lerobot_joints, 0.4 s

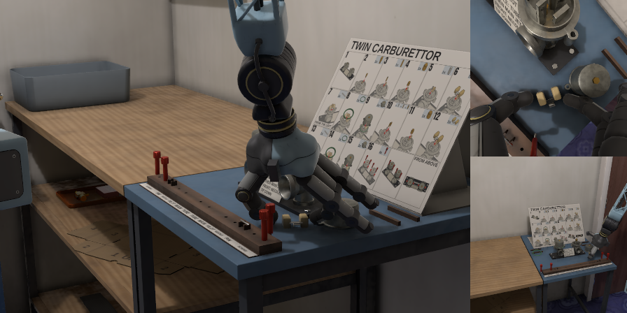R joints 24 42 19 125 37 -1 6, 661 -30 815, 31 15 -94, 56 -82 6, 53, tips 0 -40 162, 30 125 157, 0 37 164, -30 123 159. Torso joints 510. Base. Camera -172 -953 1232, 59 77 -24, 79 -62 -3
{"j1.pos": 24.4, "j2.pos": 41.5, "j3.pos": 19.4, "j4.pos": 124.6, "j5.pos": 37.1, "j6.pos": -1.3, "j7.pos": 6.4, "grip.pos": 35, "thumb_x.pos": 0.0, "thumb_y.pos": -39.8, "thumb_z.pos": 162.1, "index_x.pos": 30.3, "index_y.pos": 124.8, "index_z.pos": 156.7, "middle_x.pos": 0.0, "middle_y.pos": 36.5, "middle_z.pos": 164.0, "ring_x.pos": -30.3, "ring_y.pos": 122.7, "ring_z.pos": 158.9, "t1.pos": 510.2, "forward.pos": 0.0, "left.pos": 0.0, "turn_left.pos": 0.0}

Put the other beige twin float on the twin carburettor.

{"j1.pos": 24.4, "j2.pos": 41.5, "j3.pos": 19.4, "j4.pos": 124.6, "j5.pos": 37.1, "j6.pos": -1.3, "j7.pos": 6.4, "grip.pos": 26, "thumb_x.pos": 0.0, "thumb_y.pos": -33.8, "thumb_z.pos": 158.2, "index_x.pos": 30.3, "index_y.pos": 125.2, "index_z.pos": 156.6, "middle_x.pos": 0.0, "middle_y.pos": 28.0, "middle_z.pos": 160.4, "ring_x.pos": -30.3, "ring_y.pos": 125.1, "ring_z.pos": 157.2, "t1.pos": 510.2, "forward.pos": -0.1, "left.pos": 0.0, "turn_left.pos": 0.0}
